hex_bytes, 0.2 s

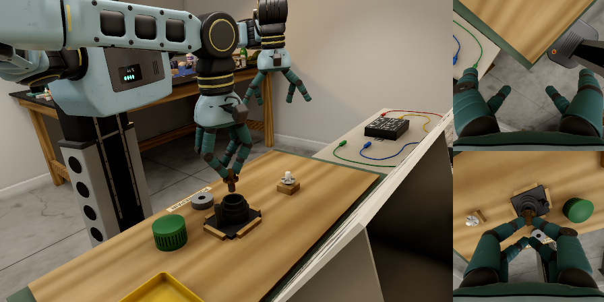R -25 228 503, 0 100 0, -90 0 -44, 7, tips 19 -11 131, 19 12 131, -19 6 130, -19 -6 130. L 112 188 798, 0 100 0, -100 0 5, 112, tips 19 83 123, 19 -82 123, -19 -39 131, -19 38 131. Base. Camera 346, -4 37 93, 100 10 0

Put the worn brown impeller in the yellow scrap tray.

90F960804800800800FFF8008008008008008008008008008008008007FC7FB802800800800000800800800800800800800800800800800800800800800
